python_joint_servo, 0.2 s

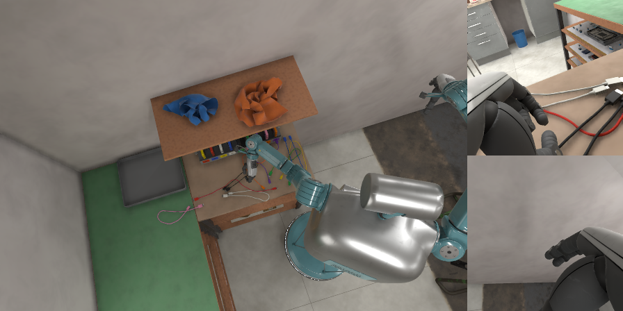R joints 136 6 -80 62 -90 102 -124, 472 -22 654, 0 0 -100, 100 0 0, 96, tips 15 -12 123, 21 106 124, 4 106 125. L joints 27 6 73 81 -61 -113 148, 116 566 40, -28 31 -91, 74 67 0, 3, tips 18 -34 106, 18 -60 108, 6 -43 74. Torso joints 408. Base. Camera -260 317 1653, 27 21 -94, 39 -92 -9
right.servo_j([2.375, 0.112, -1.397, 1.075, -1.571, 1.781, -2.172])
right.gripper.move(0.096)
right.move_thumb(0.015, -0.012, 0.123)
right.move_index(0.021, 0.106, 0.124)
right.move_middle(0.004, 0.106, 0.125)
left.servo_j([0.464, 0.108, 1.269, 1.414, -1.061, -1.973, 2.581])
left.gripper.move(0.003)
left.move_thumb(0.018, -0.034, 0.106)
left.move_index(0.018, -0.060, 0.108)
left.move_middle(0.006, -0.043, 0.074)
torso.move(0.408)
base.move(0.000, 0.000, 0.000)

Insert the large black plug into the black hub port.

right.servo_j([2.374, 0.111, -1.397, 1.074, -1.571, 1.781, -2.173])
left.servo_j([0.464, 0.109, 1.268, 1.412, -1.060, -1.972, 2.582])
